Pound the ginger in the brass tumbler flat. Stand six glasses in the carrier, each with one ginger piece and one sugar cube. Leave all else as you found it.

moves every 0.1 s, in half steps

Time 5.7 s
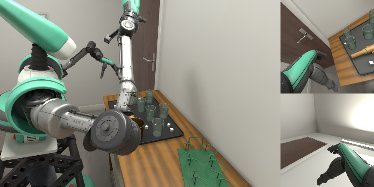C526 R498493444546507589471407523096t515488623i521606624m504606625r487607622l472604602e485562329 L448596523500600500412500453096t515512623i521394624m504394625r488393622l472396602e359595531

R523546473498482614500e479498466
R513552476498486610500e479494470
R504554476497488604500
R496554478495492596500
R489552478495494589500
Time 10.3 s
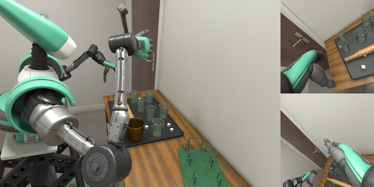C526 R493530427463529588592501539000t564596580i523580605m505585611r487578605l468568591e480581322 L455600512502600501410502456080t515501624i521407626m504406625r488405622l472404606e365597531

R523542475519480506500 L552528406502510495500t500488500i500511500m500512500r500512500l501506503
R523542480517480507500 L551526408502510495500t500488500i500511500m500512500r500512500l500510502
R523542480518480509500 L551528408502508495500t500494500i500506500r500507500
R523542478518480509500 L553528407502510495500t500491500i500503500m500501500r500505500l500507500
R524544477517480507500 L553528407502510495500t499500500i500501500m500501500r500501500l500501500
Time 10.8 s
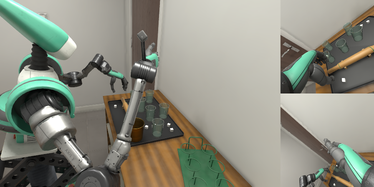C526 R498540421446512583584499555000t564596580i523580605m505585611r487578605l468568591e473600322 L470608488506600503407506464052t515486624i521419626m504418625r488419622l473417609e386606525

R523542478517480507500 L551530408502510495500t500497500i500504500m500504500r500504500l500504500
R523542478517480507500 L548536412500508496500t501491499i500506500r500503500
R521542479517480507500 L544550421500508496500t500499500i500502500m500501500r500501500l500501500
R516534483514482506500 L533548439500506496500t500495499i500504499m500503499r500501500l500501500
R507516492 L515528471t499503500i500499500m500501500
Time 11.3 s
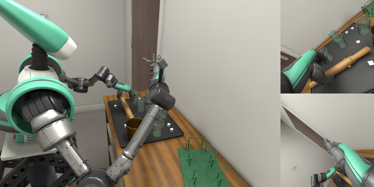C526 R503550416432496574574495567000t564596580i523580605m505585611r487578605l468568591e468615331 L481618468509600503405510471042t515481624i521425625m504423625r488422622l472420609e400612514

R502504499 Lt500502500i500499500
hold
R498498501500500500500
hold
hold
R500498500
